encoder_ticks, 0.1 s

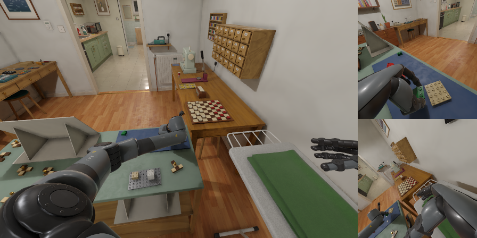R joints 11 70 3 114 -80 56 -122, 506 -162 397, -2 88 -47, 96 -11 -25, 96, tips 17 -13 122, 29 106 124, 6 107 125, -18 107 121. L joints 37 46 -49 72 22 -82 147, 669 423 66, 44 0 -90, 23 -97 11, 14, tips 17 -25 123, 25 -65 124, 6 -45 64, -14 -43 56. Torso joints 694. Camera 126 43 683, 69 39 -60, 49 -87 0
2170,2843,2082,3345,1137,2688,665,96,17,-13,122,29,106,124,6,107,125,-18,107,121,2471,2573,1492,2863,2300,1117,3716,14,17,-25,123,25,-65,124,6,-45,64,-14,-43,56,694

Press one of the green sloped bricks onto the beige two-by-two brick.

2170,2843,2082,3345,1138,2688,665,96,17,-13,122,29,106,124,6,107,125,-18,107,121,2500,2513,1495,2804,2297,1051,3783,0,23,-54,113,23,-37,112,6,-44,64,-13,-43,57,694
